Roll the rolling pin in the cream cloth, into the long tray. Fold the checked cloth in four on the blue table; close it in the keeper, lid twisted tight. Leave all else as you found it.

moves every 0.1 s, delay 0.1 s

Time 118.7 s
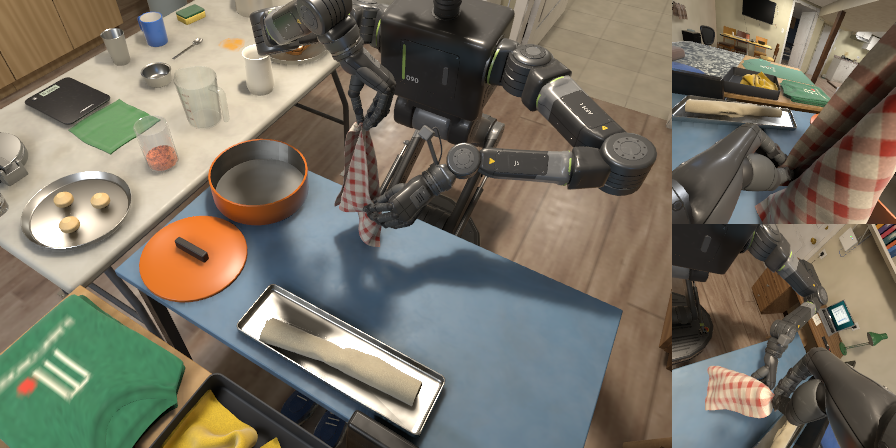C549 R512647444487597479599512495000t516536624i520548625m506547625r487547622l473549610e463637509 L516702435428562531540500592000t514459626i519449626m504452626r488453621l472451609e637665431

R502504507501511497500 L524480494493501490500
R502505509501514496500 L530475492491501487500t502470487
R502505510500514496500 L531475494491502486500
R502505509500513496500 L531475494491502486500e518474512
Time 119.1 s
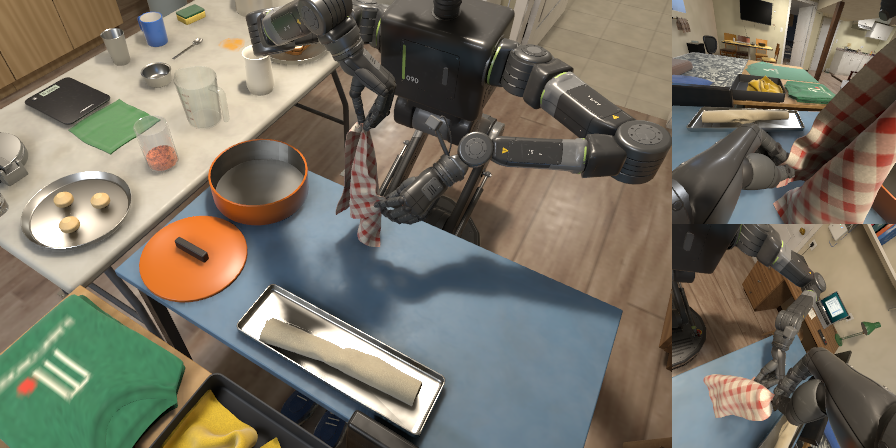C549 R512649445487597482598510483000t516536624i520548625m506547625r487547622l473549610e460639511 L524696433436572527541502591000t517457625i524448626m504453626r488453621l472451609e643657434

R502505508501513497500 L530475494491503487500i495518492
R502505508501514497500 L528473494491502487500
R502505509501514496500 L527473496491502486500
R502505509501514496500 L525470498491502486500
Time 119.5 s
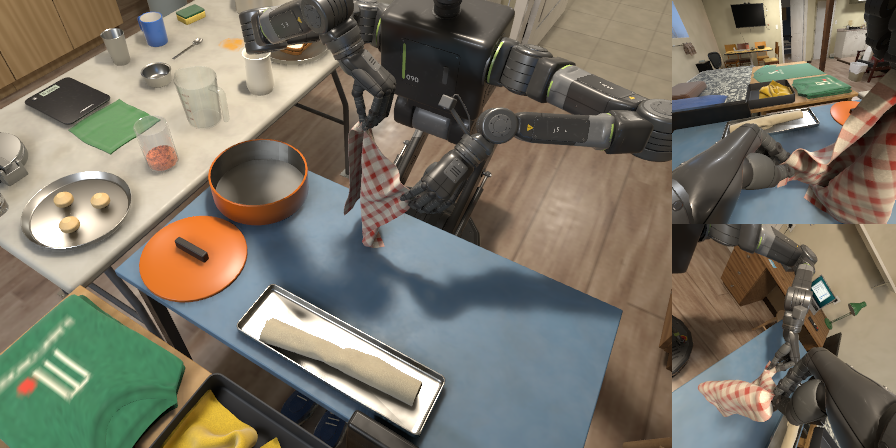C549 R513651448488598485593506465000t516536624i520548625m506547625r487547622l473549610e456640515 L537687430451585518544506590000t517456625i524448626m504454625r488453621l472451609e651649439

R502504509501514496500 L522469499491502486500
R502504509500514497500 L520468500491502486500
R502505509500514497500 L519467502490502486500
R501505509501514496500 L518466503491502487500
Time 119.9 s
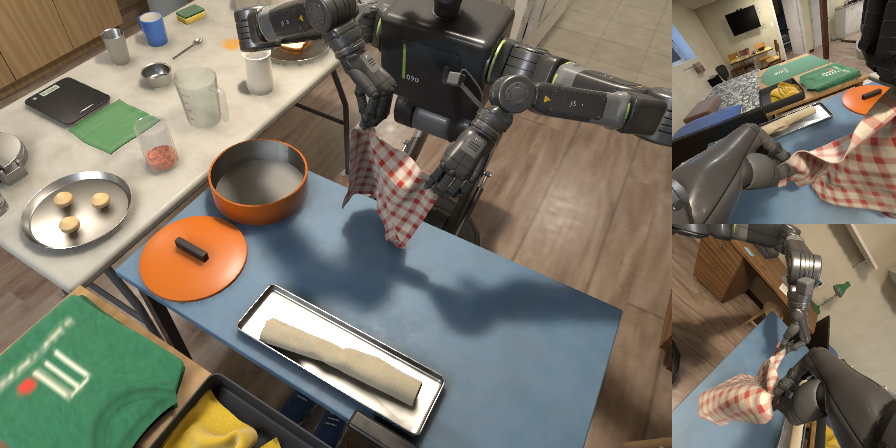C549 R514654452491599488585501447000t515536624i520548625m506547625r487547622l473549610e452641519 L548675428469595508548508587000t517456625i524448626m504454625r488453621l472451609e653643441

R502505508501513496500e493497510 L517466503491502487500e495479505
R502505508501513496500 L517466502491502486500e494478505
R502504508500513497500 L516469502491501487500e494480505
R501501506500509498500 L510479502494501492500
